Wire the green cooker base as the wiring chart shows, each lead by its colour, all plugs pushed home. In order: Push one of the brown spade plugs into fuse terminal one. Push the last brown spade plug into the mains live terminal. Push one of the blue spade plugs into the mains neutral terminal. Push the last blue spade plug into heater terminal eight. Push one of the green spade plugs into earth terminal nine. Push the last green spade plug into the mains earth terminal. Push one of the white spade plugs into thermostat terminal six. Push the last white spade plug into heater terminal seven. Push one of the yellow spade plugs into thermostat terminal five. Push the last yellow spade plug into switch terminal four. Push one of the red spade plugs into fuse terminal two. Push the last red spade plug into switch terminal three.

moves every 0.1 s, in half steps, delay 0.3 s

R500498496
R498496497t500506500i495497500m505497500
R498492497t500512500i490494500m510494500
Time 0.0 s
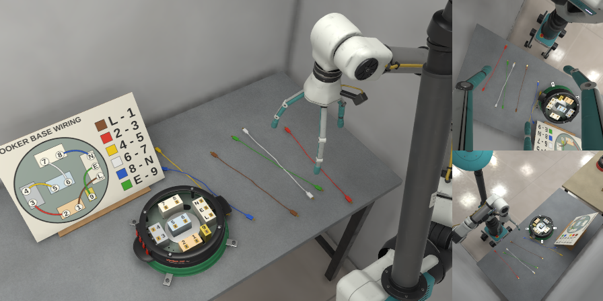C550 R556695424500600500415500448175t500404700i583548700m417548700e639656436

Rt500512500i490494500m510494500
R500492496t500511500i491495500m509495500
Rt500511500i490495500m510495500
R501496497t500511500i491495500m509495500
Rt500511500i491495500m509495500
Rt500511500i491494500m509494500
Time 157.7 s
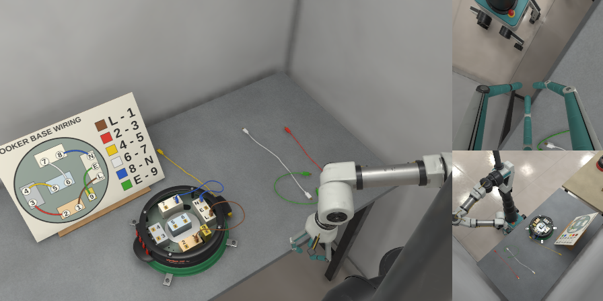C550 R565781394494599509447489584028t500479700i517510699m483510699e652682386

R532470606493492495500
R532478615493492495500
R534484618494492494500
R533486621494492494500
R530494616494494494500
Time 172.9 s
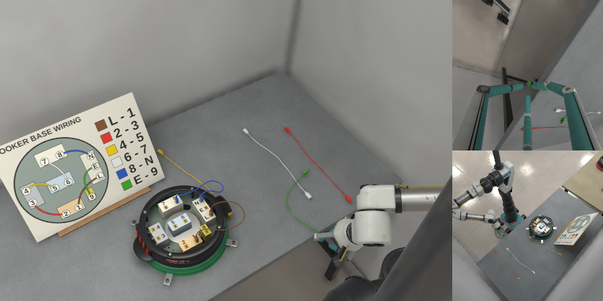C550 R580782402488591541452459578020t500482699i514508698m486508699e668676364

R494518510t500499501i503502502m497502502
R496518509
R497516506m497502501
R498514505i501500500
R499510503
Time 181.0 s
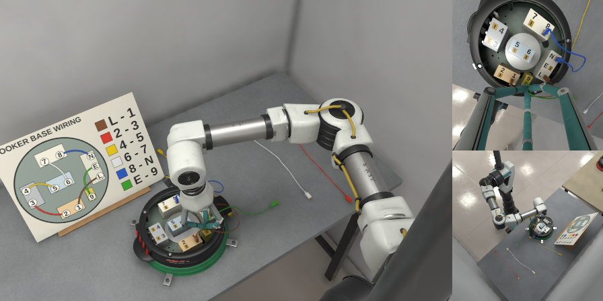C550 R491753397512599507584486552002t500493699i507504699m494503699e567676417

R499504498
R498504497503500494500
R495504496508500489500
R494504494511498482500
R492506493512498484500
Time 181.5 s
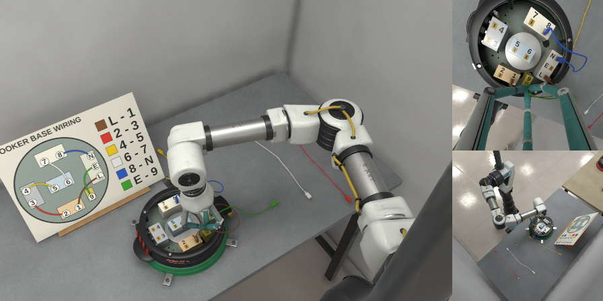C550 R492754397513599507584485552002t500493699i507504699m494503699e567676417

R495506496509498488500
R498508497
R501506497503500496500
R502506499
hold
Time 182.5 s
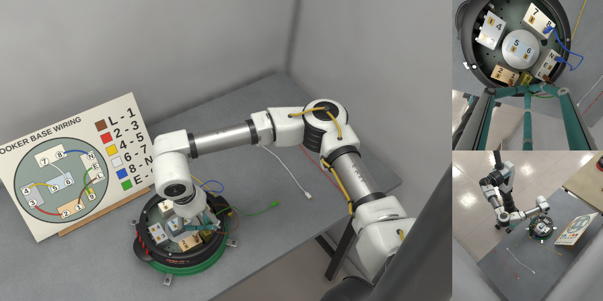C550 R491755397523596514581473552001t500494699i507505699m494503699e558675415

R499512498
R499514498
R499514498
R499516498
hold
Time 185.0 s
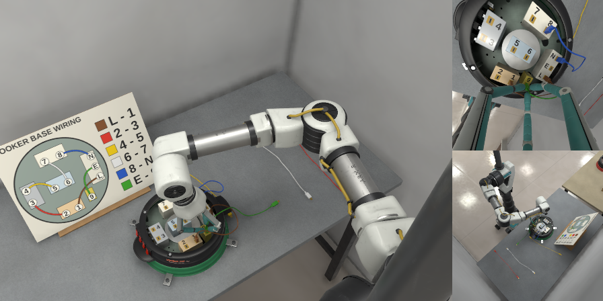C550 R491756397523596514581473552015t500485700i512507699m488507699e558676415

R499490498
R501480497
R500460496
R501444497
R503434501503502501500e506448499
R513436507504508500500t500503500i498499500m502499500e513438499
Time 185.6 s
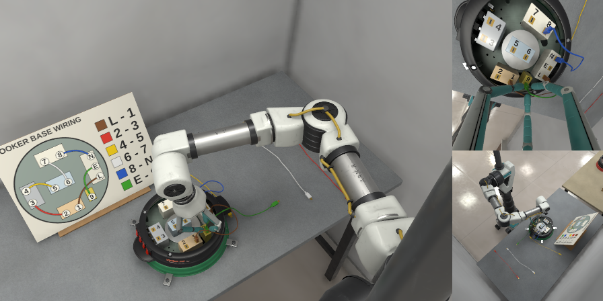C550 R491755397523596514581473552019t500484700i514508699m486508699e558675415

R534452520512520500500t500505500i496498500m504498500e531446503
R557472532516532500500t500505500e550462507
R576490547523542501500t500501500i499499500m501500500e562480509
R589500556528550501500t500508497i490494496m509495496e572482510
R597502563531554501500t500501500i499499500m501499500e574472505
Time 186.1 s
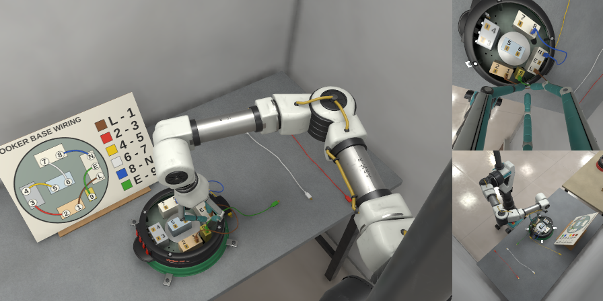C550 R494743399523596516585472545013t500488700i511507699m488507699e560666415

R601502565532558500500t500505498i495497498m505497498e574468502
R597506563532556500500t500497501i503502502m497501502e572476501
R590516558531552501500
R579538552526546501500
R568564544523540501500
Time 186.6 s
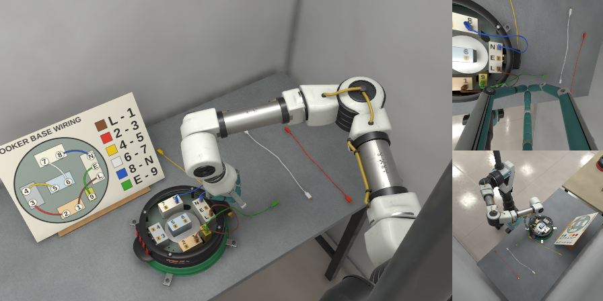C550 R514743413530592526594468506001t500493698i506503698m493504698e575660416

R557588537519532501500
R548600533516528500500
R542606527515524498500
R539602524513522499500
R531582519512518500500
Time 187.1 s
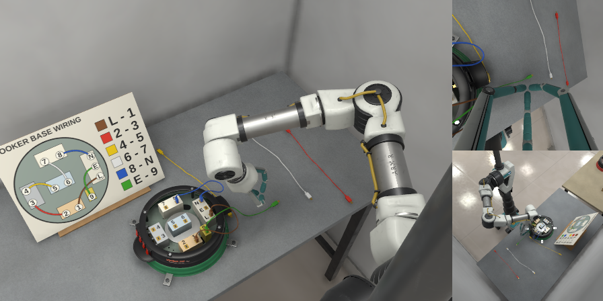C550 R530754423538587531591470472007t500490699i508505699m491505699e585663417

R523556512
R512530505505506502500
hold
hold
hold
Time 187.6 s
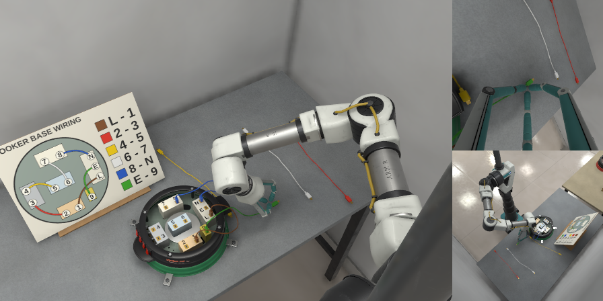C550 R537772428542585532586473457007t500490699i508505699m491505699e586673418

hold
R503510501
R507522505500498500500
R510530506e504510500
R509528504
R505520502
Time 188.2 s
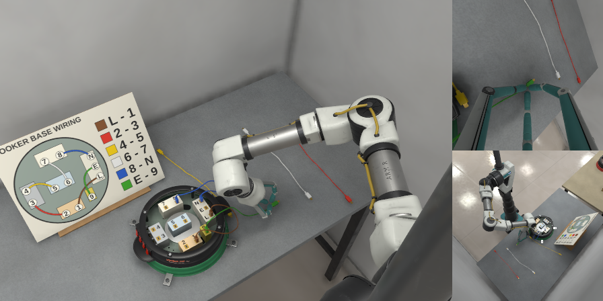C550 R537773428542585532586474457007t500490699i508505699m491505699e586674418

R502514499
R508506502
R514502508
R528502517500506500500t500499501
R536502523500512500500
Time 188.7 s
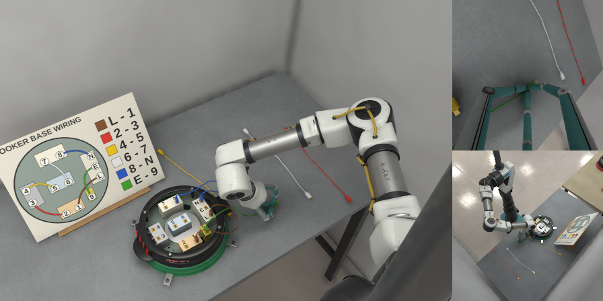C550 R539779430542585532586474457007t500491699i508505699m491505699e586676418

R543500528500512500500t500498501m499501501
R544500530t500497501
R537500525
R528502517501502497500t500497501
R513502507508502489500
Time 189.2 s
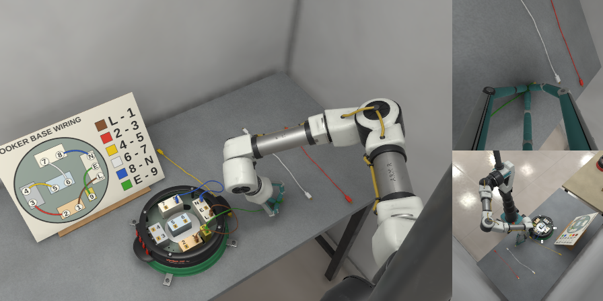C550 R545779434543585530584474453006t500491699i508505699m492505699e591676417

R505504502514502481500t500497502
R501504497519500473500m499500501
R498504497518500471500
R500502496513500479500t500496501
Rm499500500
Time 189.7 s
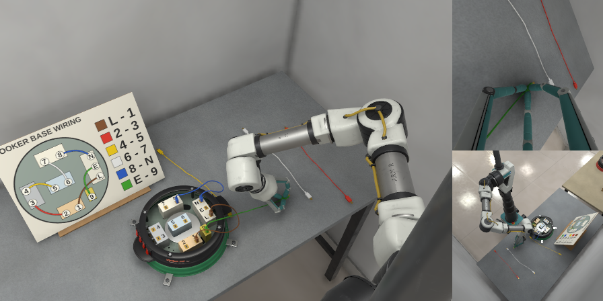C550 R549779437549581533582471451007t500491699i508505700m491506700e592676417

hold
hold
R502500499m501500500
hold
R502500499504500495500
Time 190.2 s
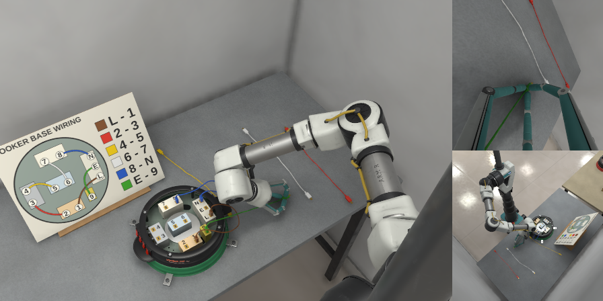C550 R549779437557572539578466448008t500489700i508505700m490505700e583678418

R501500497509500488500
R499498498513500482500t500498500m500499499
R498498497514500476500
R498490497518500474500
R499478498519500473500t500502500
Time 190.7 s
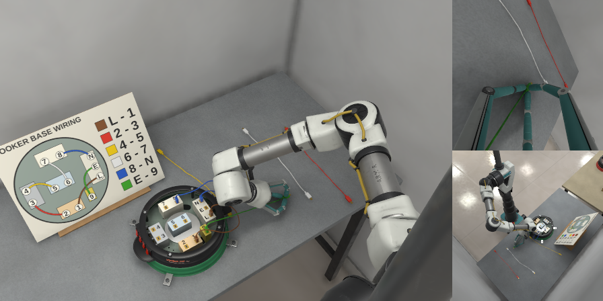C550 R550779437560569541577464448008t500488700i508505700m491505700e581678418

R502468499518500474500
R504462500517500477500
R505460502514500481500t500502499m501500500
R505460502512500484500e468482495
R503458501510500485500e468468495
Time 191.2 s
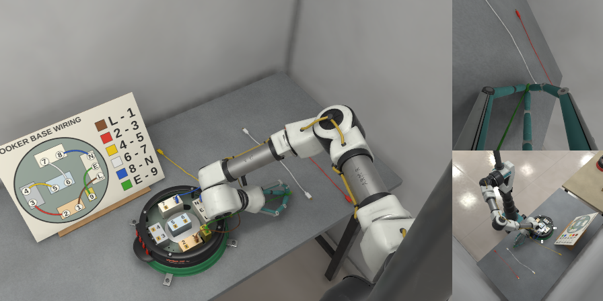C550 R551775438571552548570457443008t500489700i508505700m491505699e569681417

R504458500508500486500e468464495
R502464499506500490500e477474497
Re487486498
Rt500499500
hold
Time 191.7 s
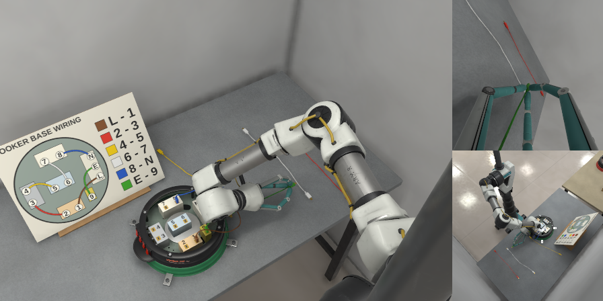C550 R552766439576540552565454440007t500490699i508505700m491505699e562677416

hold
hold
hold
hold
Rt500502500i499499500m502499500
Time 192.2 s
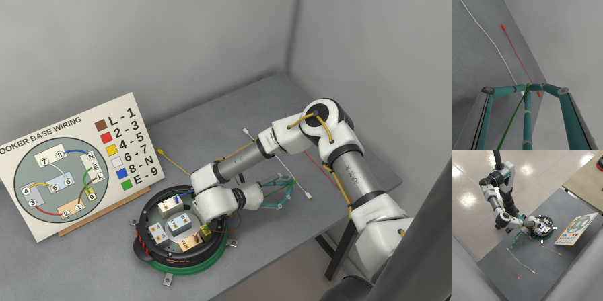C550 R552764439576539552565454439007t500489699i508505700m491505699e560675416

Ri496498499m503498499
Rt500505498i493496497m507496497
Rt500504499m505497498
Ri496498499
hold
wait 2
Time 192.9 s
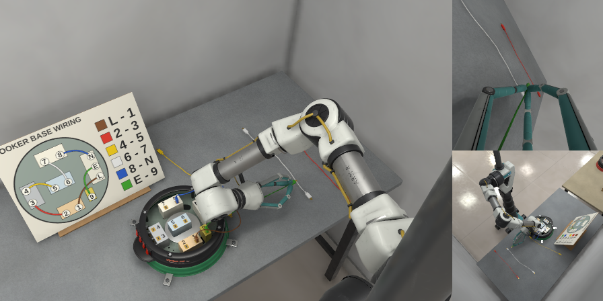C550 R552764439576539552564454439002t500491699i505503698m493504698e560675416

R494488494496494505500
R486478492490486510500
R476460486479474521500
R468446484471462530500
R462438482464456534500
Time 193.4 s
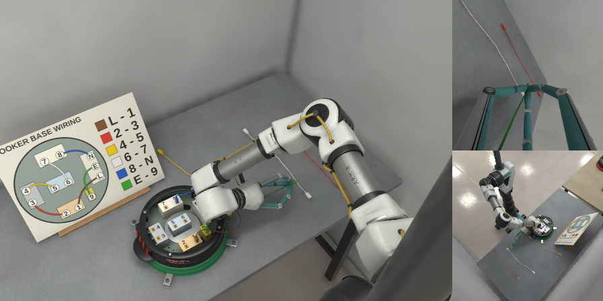C550 R552764439576539552565454439002t500491699i505503699m493504699e561674416

R461436483463452532500t500504498i496497498m506496498
R457440485460446527500t500505498i495497498
R455446489457440522500
R451452491456436515500
R450456493457432510500
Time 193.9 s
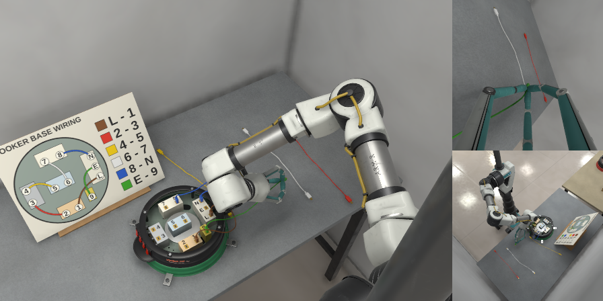C550 R544756437552563558585459468002t500491699i505503699m493504699e576659416

R449460494458430507500
R448460497457430506500
R449462499457432506500t500503500i497498499m504497499e577498482
R452464500459434505500t500503499m505497498
R449466499461434504500m504497498
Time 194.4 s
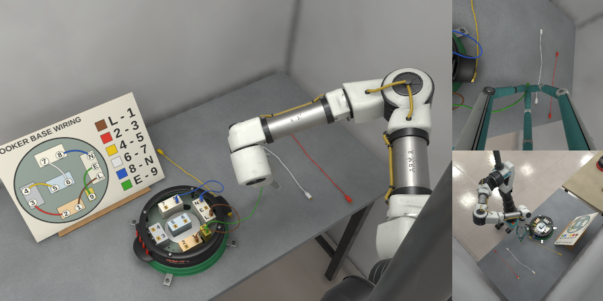C550 R532748435519584551592467521001t500492699i505503699m494504699e598651413

R447468495462432501500
R443472488465428494500
R440476483471424489500
R435482474475422484500
R433486471478422480500e417498516
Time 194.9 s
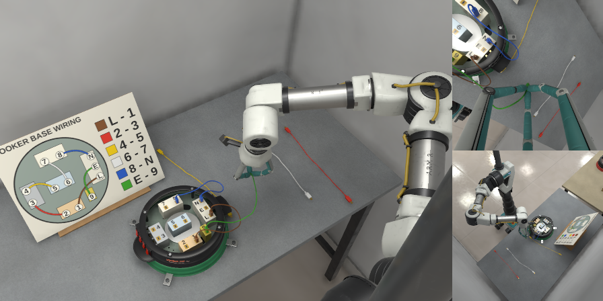C550 R521742433498596527570482569002t500491699i505503699m494504699e608651411

R433488466480422477500
R433488466483422478500
R436488467483424478500
R440488467484428479500
R443492468486426478500
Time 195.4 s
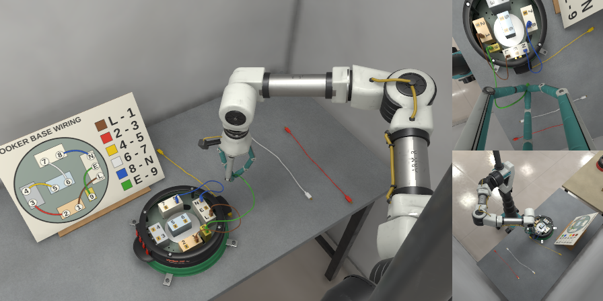C550 R508739428500600507522493597002t500491699i505503699m494504699e595651414

R446494468489424481500
R454498471495420482500e420500492
R462500473499420487500e438496491
R472504474503420489500e454494491
R477510476504424491500e464496493
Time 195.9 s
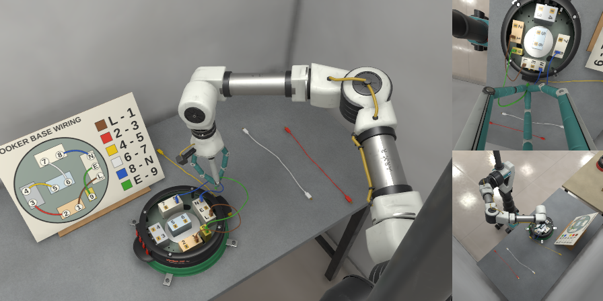C550 R496737421515599499469505595002t500491699i505503699m494504699e574652415

R483520482503438494500e475502496
R488530486503454496500
R492544491
R496552493502488499500
R497548495500496500500
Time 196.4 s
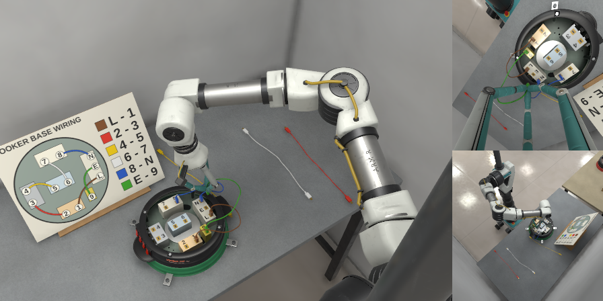C550 R491739417521597510424509565002t500491699i505503699m494504699e563651413

R498536497
hold
R501508497
hold
hold
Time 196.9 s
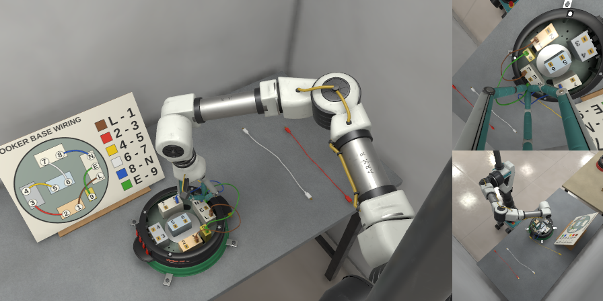C550 R489748417520597513417510556002t500491699i505503699m494504699e561655413

hold
R501506497504500503500
R501516497505500504500
R503522496505500504500
R501520497
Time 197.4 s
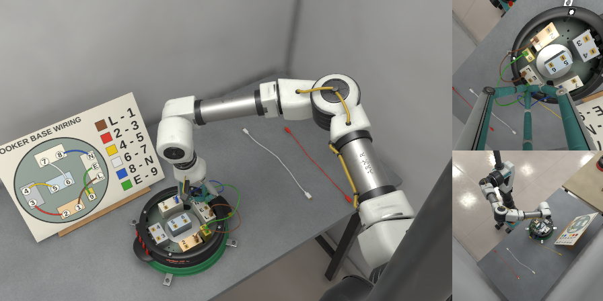C550 R490749417520597513417510556002t500491699i505503699m494504699e561656414

R500512496
hold
hold
hold
hold
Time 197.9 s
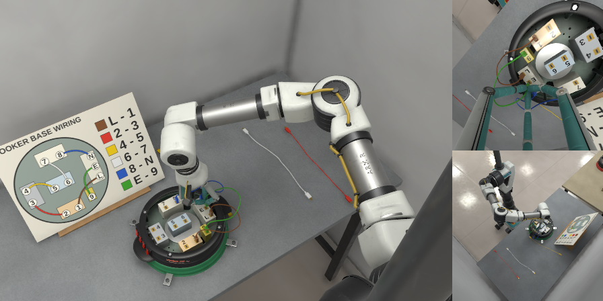C550 R490753417518597515417507556002t500491699i505503699m494504699e562657414

R498500497
R498502497
R498504497
R501504497
R501504497
R499504498498498497500
R498504497496494493500
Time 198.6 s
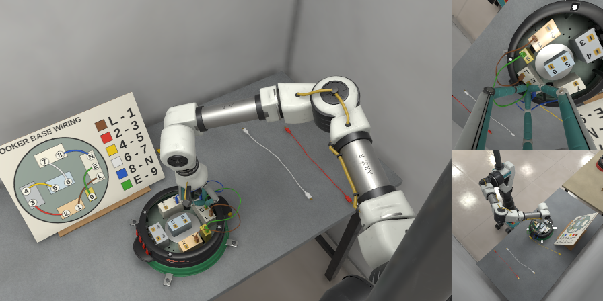C550 R489754416518597515417507556002t500491699i505503699m494504699e561658414

R496504497497492490500t500504499i495497498m506496498
R496504497496490489500t500505499
R499506498i495497498m507496498
R501508497
hold
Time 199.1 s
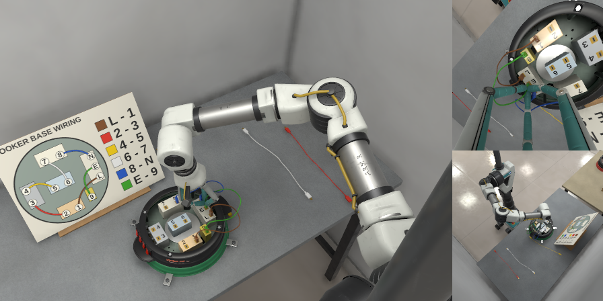C550 R489755416521597514416510553001t500491699i504503699m493504699e560658414

hold
hold
hold
R500506496
R500508496
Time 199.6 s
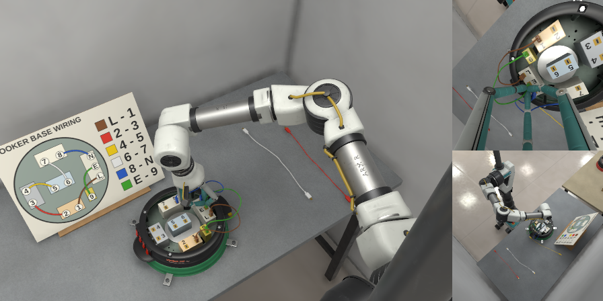C550 R490755417523596514415513551001t500492699i504503698m493504699e558659413

R500510496
R500512496
R500514496
R501516497
R503516496
R503518496
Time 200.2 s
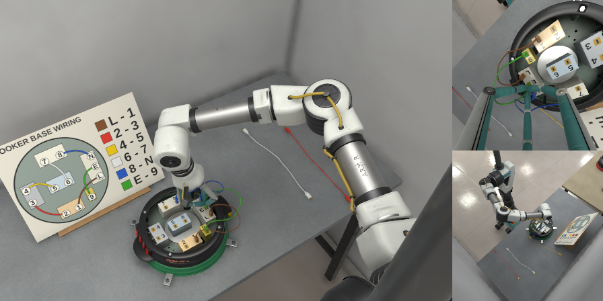C550 R489755416523596514415513551001t500491699i504503698m493504699e557659413

R501516497
hold
R501514497
hold
hold
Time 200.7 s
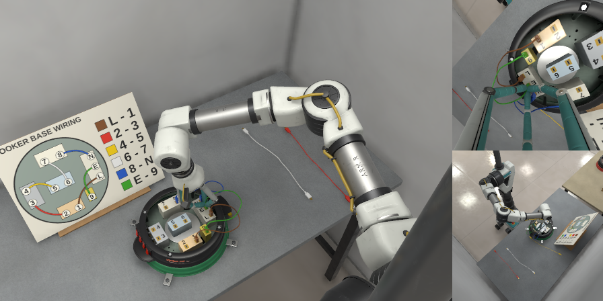C550 R489756416523596514415513551001t500491699i504502698m493503698e557660413

R503510496
R503506496
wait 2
R500502496t500507497i493496497m509495497
R500500496t500509497i491495496m512494496
R500498496t500505498i496497498m507496498
